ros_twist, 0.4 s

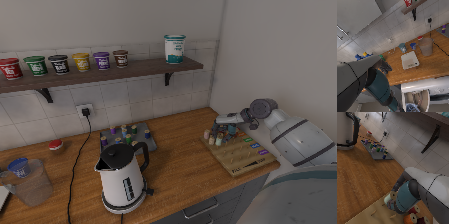R 423 -648 103, 9 2 -100, 97 21 9, 11, tips 22 37 153, 23 80 155, 9 56 78. L 447 455 326, 0 0 -100, -100 0 0, 119, tips 21 14 152, 30 -130 154, 6 -130 154. Base. Head -39 32. Camera 119 -57 631, 66 -54 -52, -64 -77 0

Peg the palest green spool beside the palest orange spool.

right_twist: {linear: {x: 0.000, y: -0.001, z: -0.041}, angular: {x: 0.00, y: 0.00, z: 0.00}}
right_gripper: {position: 0.000}
right_thumb: {thumb_x: -0.001, thumb_y: -0.018, thumb_z: 0.004}
right_index: {index_x: -0.001, index_y: 0.015, index_z: 0.006}
right_middle: {middle_x: 0.000, middle_y: 0.000, middle_z: 0.000}
left_twist: {linear: {x: 0.000, y: 0.000, z: 0.000}, angular: {x: 0.00, y: 0.00, z: 0.00}}
left_gripper: {position: 0.119}
left_thumb: {thumb_x: 0.000, thumb_y: 0.000, thumb_z: 0.000}
left_index: {index_x: 0.000, index_y: 0.000, index_z: 0.000}
left_middle: {middle_x: 0.000, middle_y: 0.000, middle_z: 0.000}
cmd_vel: {linear: {x: 0.000, y: 0.000}, angular: {z: 0.000}}
head: {pan: 0.00, tilt: 0.00}
